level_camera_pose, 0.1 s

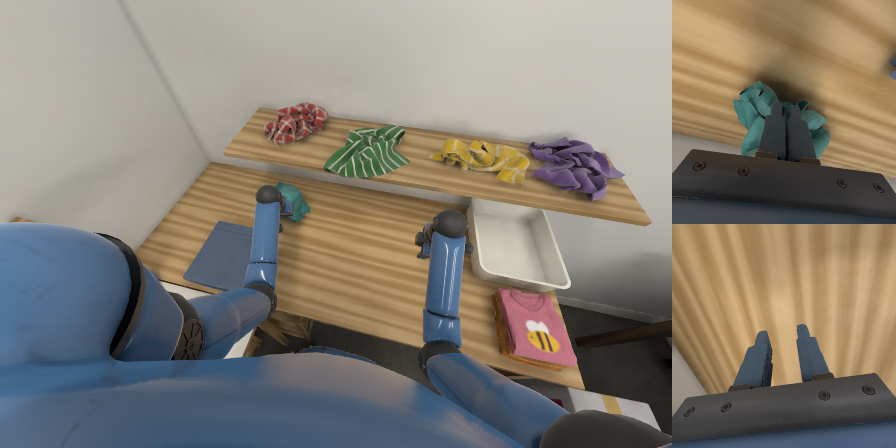R 292 682 368, 4 98 20, -22 20 -95, 31. L -208 747 570, 2 92 39, -100 0 5, 7. Base. Camera 1611, 0 82 57, 100 0 0
R573671342504598520478520405031 L448687392502592539400500505007 B500500500

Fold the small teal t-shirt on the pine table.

L455682386504590543400500509006
